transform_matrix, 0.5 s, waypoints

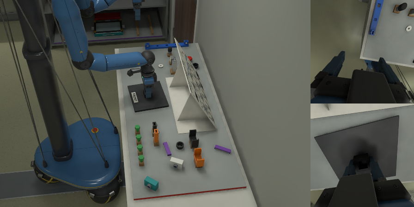R 415 -127 44, -1 0 -100, 7 -100 0, 41. L 412 354 232, 0 0 -100, 0 -100 0, 94. Base. Camera 257 -1551 1348, 10 71 -70, 99 -13 0
right matrix: 0.998 0.065 -0.005 0.415 0.065 -0.998 -0.001 -0.127 -0.005 0.001 -1.000 0.044; gripper: 0.041
left matrix: 1.000 -0.001 -0.003 0.412 -0.001 -1.000 0.001 0.354 -0.003 -0.001 -1.000 0.232; gripper: 0.094
base: 0.000 0.000 0.000

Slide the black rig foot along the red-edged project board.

right matrix: 1.000 -0.007 -0.005 0.415 -0.007 -1.000 -0.001 -0.127 -0.005 0.001 -1.000 0.044; gripper: 0.028
left matrix: 1.000 -0.001 -0.001 0.411 -0.001 -1.000 0.000 0.354 -0.001 0.000 -1.000 0.232
